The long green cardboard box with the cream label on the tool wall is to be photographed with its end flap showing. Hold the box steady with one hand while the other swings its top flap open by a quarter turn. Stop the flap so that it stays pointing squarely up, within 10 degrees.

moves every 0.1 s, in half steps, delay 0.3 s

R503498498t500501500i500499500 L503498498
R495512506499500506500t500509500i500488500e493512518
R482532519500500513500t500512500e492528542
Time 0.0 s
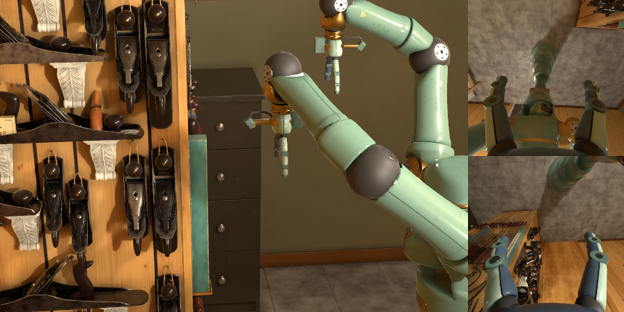C521 R553611651500600500510500400083t500451596i500549597e607599661 L522628581500600500490500600083t500550596i500451597e557614536

R468550534497500520500t500511499i500490499e495538552
R457566543497500525500t500508499i500492499e499548554
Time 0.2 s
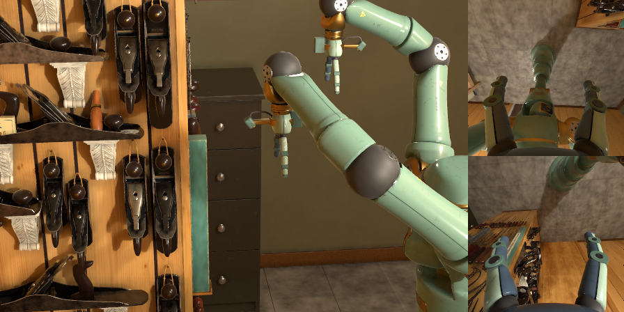C521 R552611651500600500510500400083t500451597i500548597e607599661 L522628581500600500490500600083t500550596i500451597e557614537

R451574548498500530500t500507500i500496500e502554552 L505500496
R451576551498500530500t500502501e504554548
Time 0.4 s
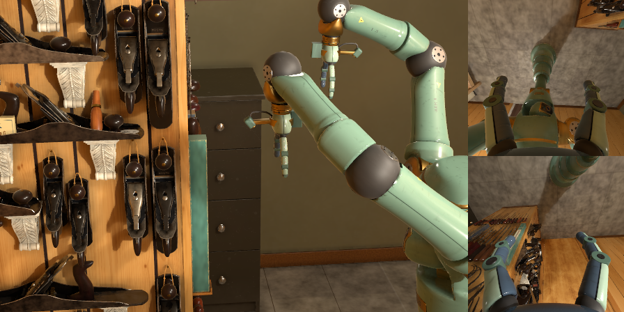C521 R549616654494600499510500401067t500460597i500538597e606602665 L522628581500600500490500600083t500550596i500451597e557614537

R452576549498500530500t500509501i500478498
R452576549496500531500t500499500i500498500
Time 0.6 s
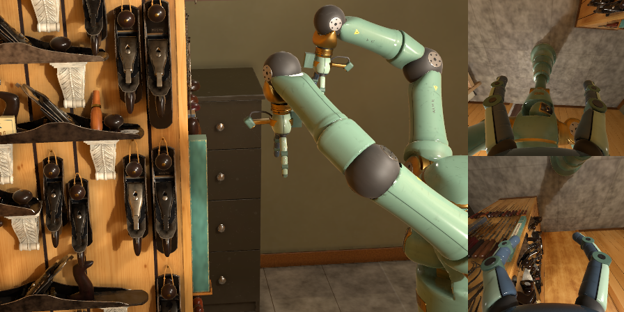C521 R544624660483599498510500400058t500465596i500534597e606607672 L522628581500600500490500600083t500550596i500451597e557614537

R451576551496500531500t500500499
R449576549498500530500
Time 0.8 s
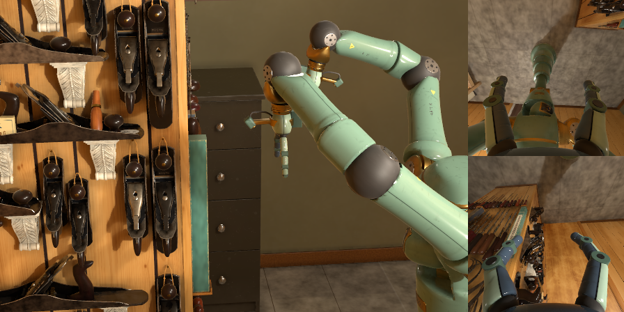C521 R538632666472596497510500400055t500467597i500533597e607614677 L522628581500600500490500600083t500550596i500451597e557614536

R451576548498500530500
R451576548498500530500
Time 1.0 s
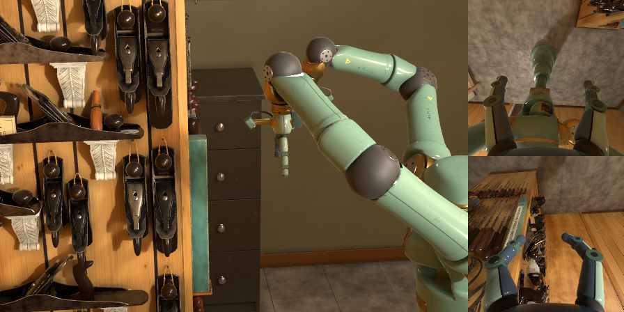C521 R532641672461592495510499401044t500469597i500525597e607621682 L522628581500600500490500600083t500550596i500451597e557614536

R452578549498500530500
R451578551498500530500
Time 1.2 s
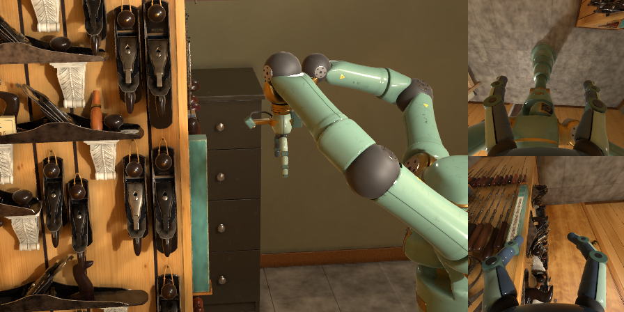C521 R525650677451587494510499401051t500468596i500530597e607629687 L522628581500600500490500600083t500550596i500451597e557614536

R451578551498500530500
R451578551498500530500
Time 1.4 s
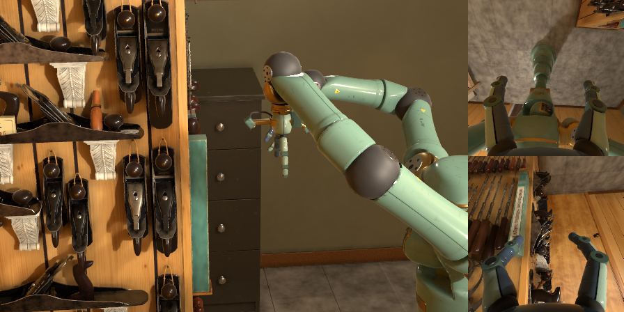C521 R519658683441581493511499401052t500468596i500531597e607635689 L522628581500600500490500600083t500550596i500451597e557614536

R451576551498502530500
R451576551496500531500
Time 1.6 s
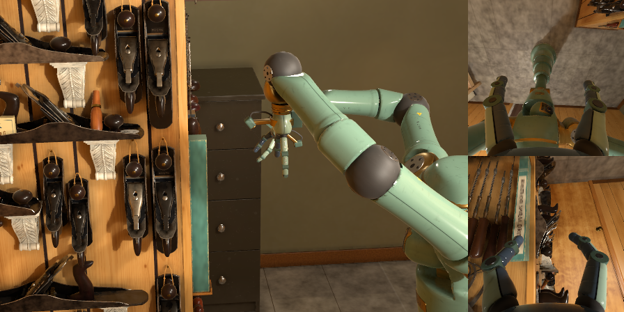C521 R512670690431572492511499401052t500468596i500531597e605641690 L522628581500600500490500600083t500550596i500451597e557614536

R457566543498500527500
R469548532500502520500
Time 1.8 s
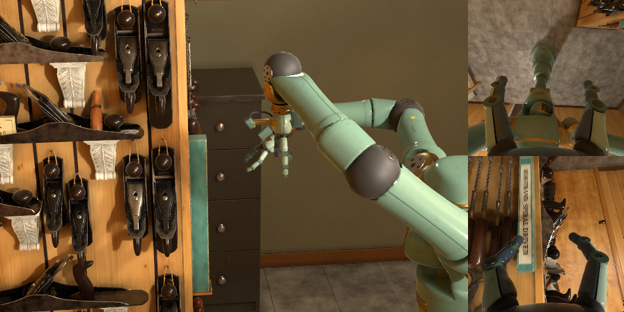C521 R507676695425565491511500401052t500468596i500531597e604643691 L522628581500600500490500600083t500550596i500451597e557614536

R483528518500500513500
R496510505
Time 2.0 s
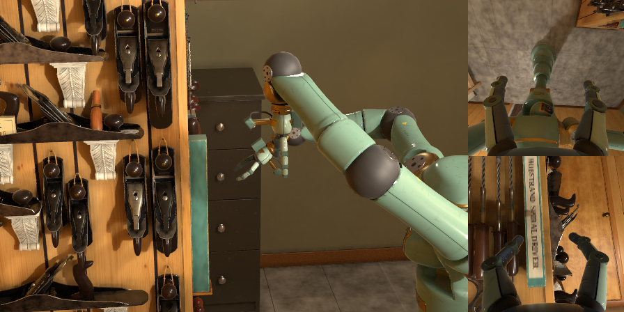C521 R501685701418556490511499401052t500468596i500531597e600648692 L522628581500600500490500600083t500550596i500451597e557614536

hold
R503496498
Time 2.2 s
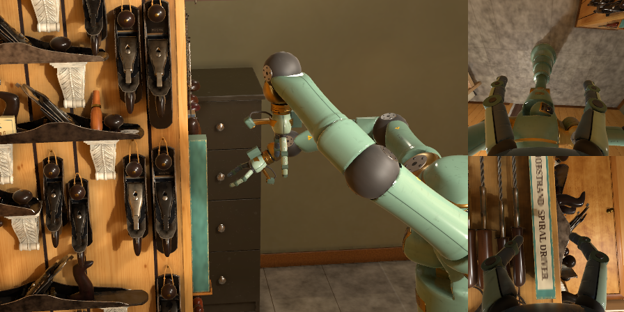C521 R498690704414550490511500401052t500468596i500531597e595653692 L522628581500600500490500600083t500550596i500451597e557614536

hold
R485512497
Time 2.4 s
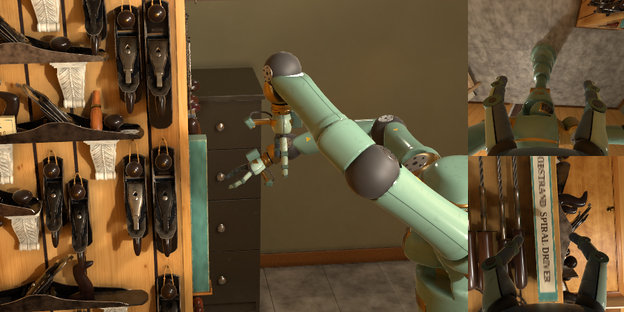C521 R498690704414550490511500401052t500468596i500531597e595654692 L522628581500600500490500600083t500550596i500451597e557614536

R455536494500502500500
R436542491
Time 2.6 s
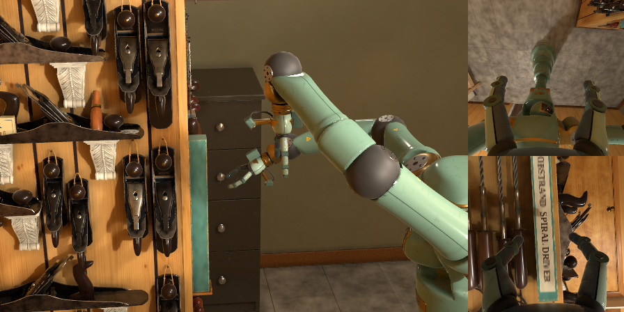C521 R498690704414550490511500401052t500468596i500531597e595654692 L522628581500600500490500600083t500550596i500451597e557614536

R431534492
R442520494
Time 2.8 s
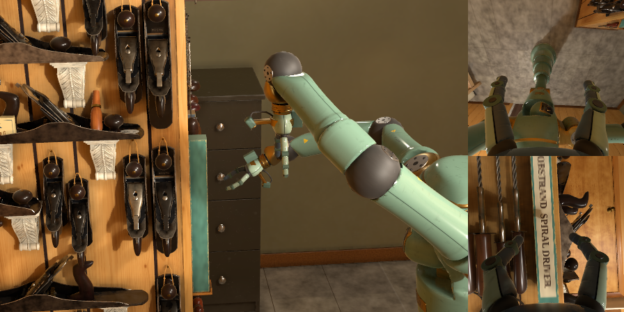C521 R495692704414550490511500401052t500468596i500531597e593655692 L522628581500600500490500600083t500550596i500451597e557614536

R462506494
R482498496
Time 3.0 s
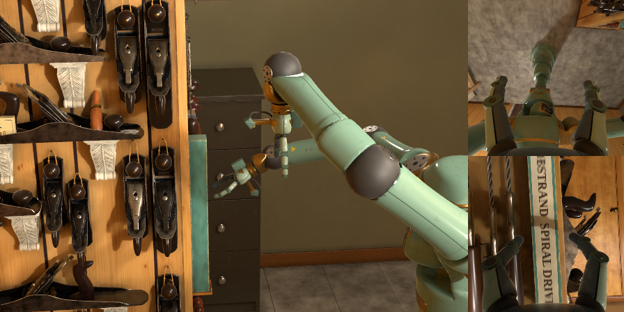C521 R485698704414550491510500401052t500468596i500531597e581662689 L522628581500600500490500600083t500550596i500451597e557614536

hold
hold
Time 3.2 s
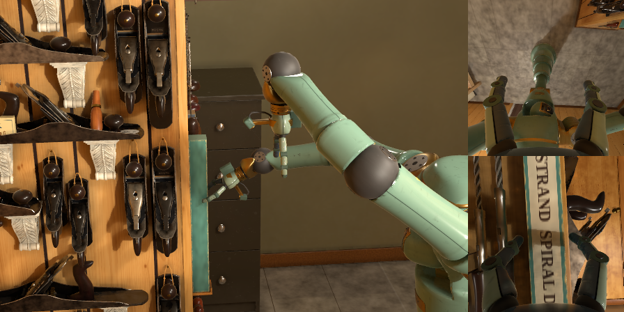C521 R480700704414550491510500401052t500468596i500531597e578664687 L522628581500600500490500600083t500550596i500451597e557614536

R502498496
R502498496
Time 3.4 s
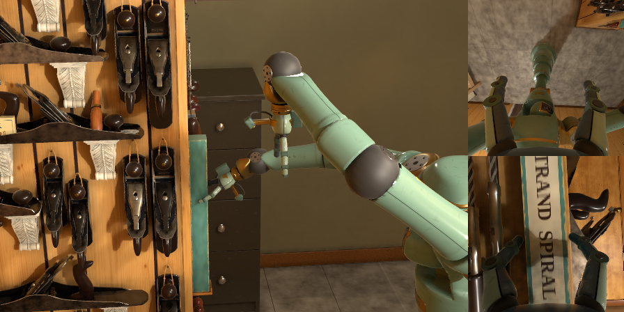C521 R479699704414550491510500401052t500468596i500531597e575665686 L522628581500600500490500600083t500550596i500451597e557614536

hold
hold
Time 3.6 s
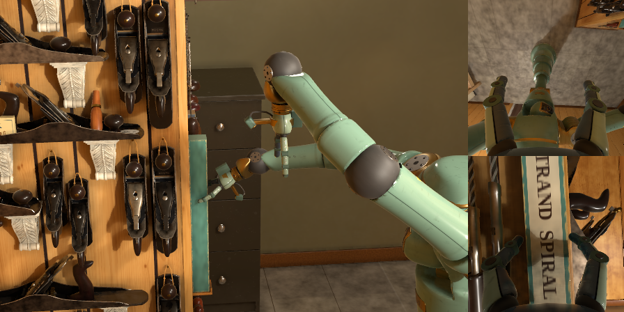C521 R479700704414550491510500401052t500468596i500531597e575665686 L522628581500600500490500600083t500550596i500451597e557614536

R505496496
R506494495
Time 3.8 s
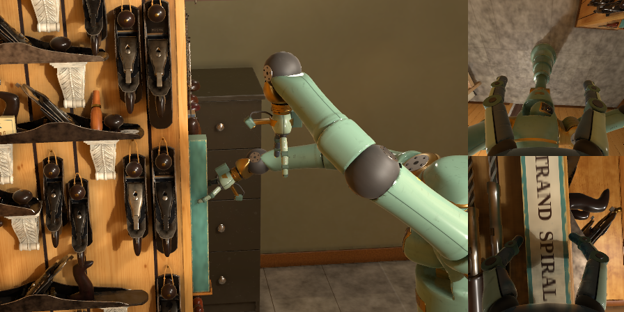C521 R478700703414550491510500401052t500468596i500531597e574666686 L522628581500600500490500600083t500550596i500451597e557614536

R508494494
hold
hold
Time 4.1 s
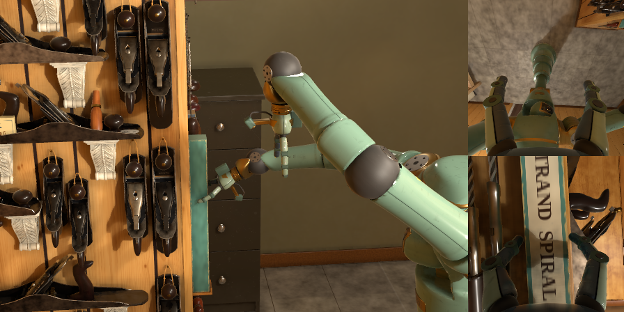C521 R479699703414550491510500401052t500468596i500531597e575665686 L522628581500600500490500600083t500550596i500451597e557614536

hold
Rt500505500i500495500 L502502509502504506500
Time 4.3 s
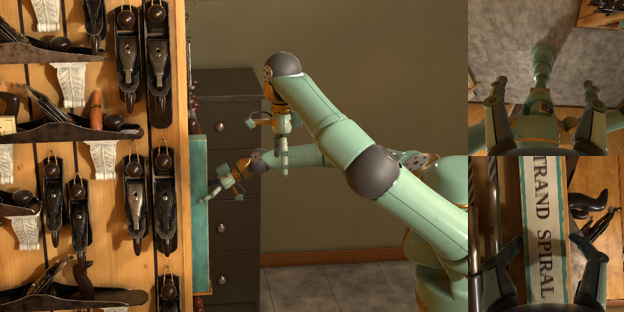C521 R479699703414550491510500401052t500468596i500531597e575665686 L522628581500600500490500600083t500550596i500451597e557614536

L501506522504508515500e503494508
Ri500495500 L501508534506512521500
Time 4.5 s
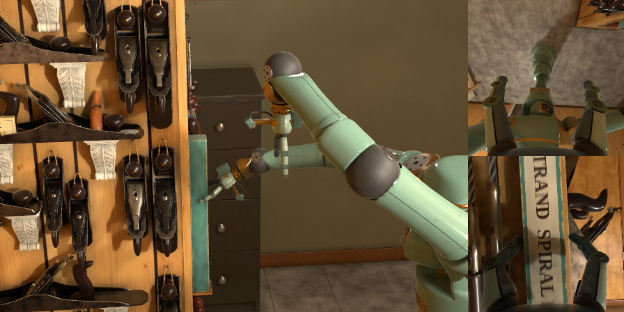C521 R479699703414550491510500401052t500468596i500531597e575665686 L522628581500600500490500600083t500550596i500451597e557614536

Rt500504500i500495500 L500510540508514524500
Rt500505500i500495500 L499512541508514524500
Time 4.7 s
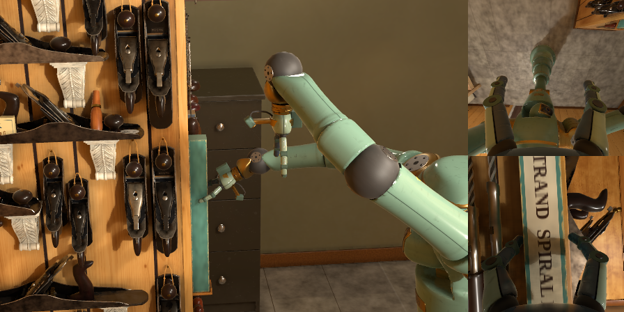C521 R479699703414550491510500401048t500471596i500529597e575665686 L522628582497600501492499600083t500550596i500451597e557614536

Ri500495500 L497512542507514525500
Rt500505500i500495500 L497512542508514527500
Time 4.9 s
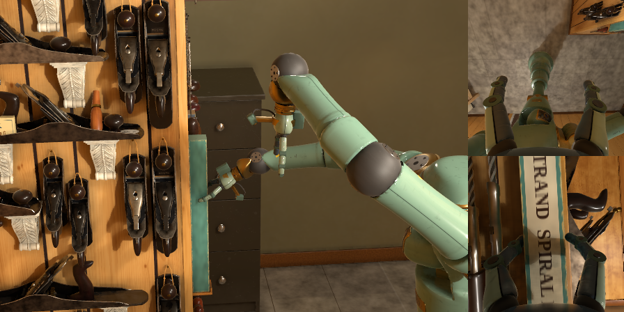C521 R479699703414550491510500401043t500473596i500527597e575665686 L521630587489599504497496600083t500550596i500451597e558613537

Rt500501500i500499500 L500512543509514526500
Rt500517495i500475491 L499512541508514524500
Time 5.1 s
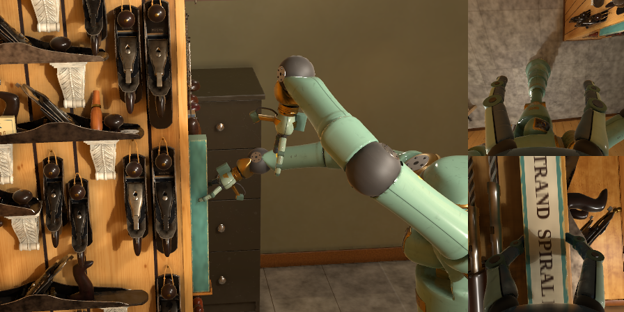C521 R479699703414550491510500401037t500476596i500524597e575665686 L520631592480598507503493600083t500550596i500451597e557613537

R503496498t500531484i500458472 L497512542507514525500
R503488498t500538472i500455454 L497512542507516525500
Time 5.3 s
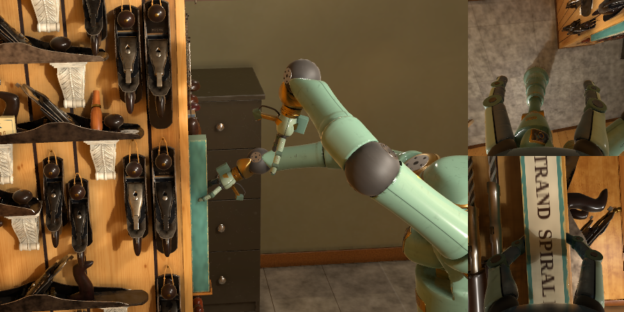C521 R479699703414550491510500401035t500477596i500523597e575665686 L520632597471595512509491599083t500550596i500451597e557614538

R503478498i500456455 L496512541507516525500
R505472496t500537473i500455454 L496512541507514525500
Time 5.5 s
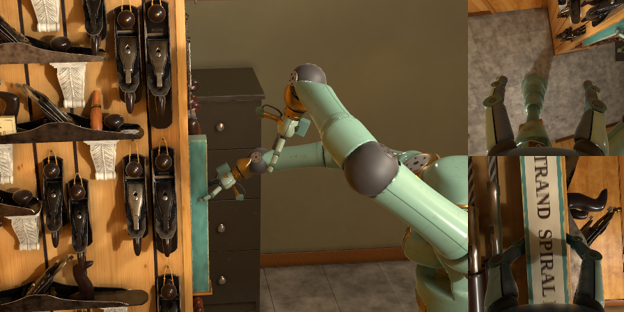C521 R479699703414550491510500401032t500478596i500521597e575665686 L519634602463591516516489598083t500550596i500451597e557614538

R511470494 L496514541508514527500
R530478490 L496514541509514526500
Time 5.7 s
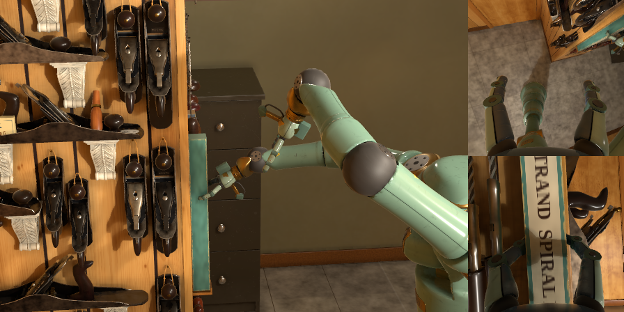C521 R479698703414550491510500401030t500480595i500521596e575665686 L518635607455587521523488597083t500550596i500451597e557614540

R550490479 L494514542508514524500
R563494457 L494514542507514525500
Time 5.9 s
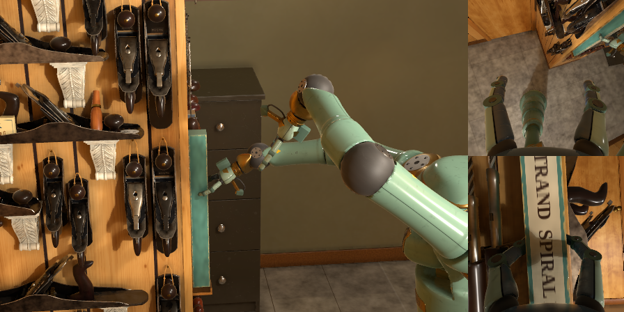C521 R479695703414550491510500401030t500480595i500520596e576664687 L517637613448582526529488595083t500550596i500451597e556615541

R570496434502500499500 L495514539507514525500
R564496419 L494514538508514524500
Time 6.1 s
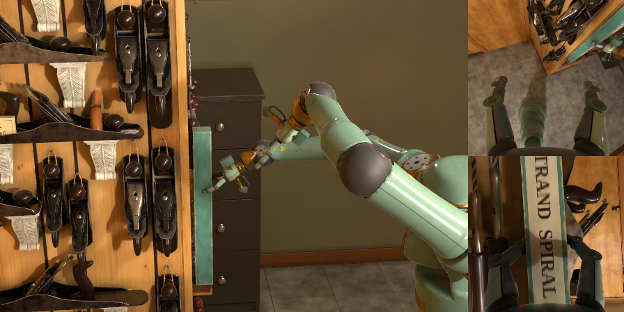C521 R483693702414550491510500401030t500480595i500521596e579662688 L516638618442575532536488593083t500550596i500451597e555616542

R554496413 L492514536508514524500
R549496407 L490514536507514525500
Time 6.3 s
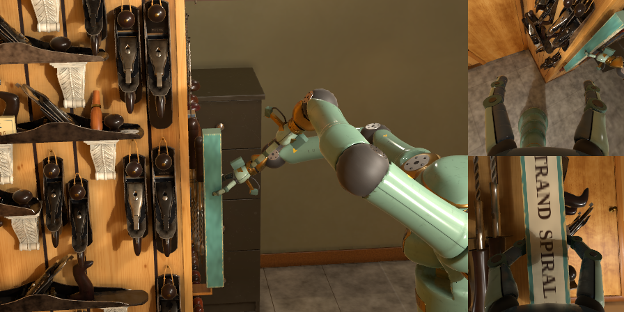C521 R492693695414550492510500401030t500480595i500521596e591656691 L515640624436567538543490590083t500550596i500451597e554617545

R548498405 L488516537507514525500
R543496414498500501500 L486518538507514525500
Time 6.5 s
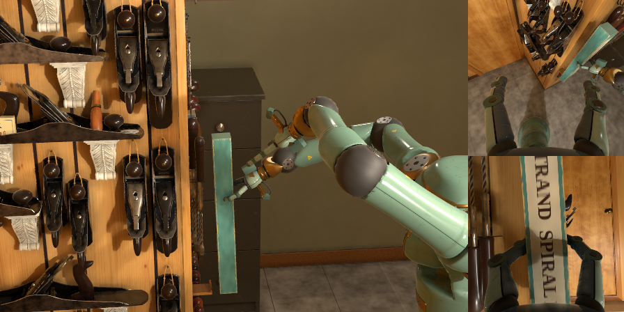C521 R497693688414551491510501401030t500480595i500521596e594655692 L514642627434562542547491588083t500550596i500451597e554618546

R536496425 L485518537508514524500
R528498441 L485516527506512521500
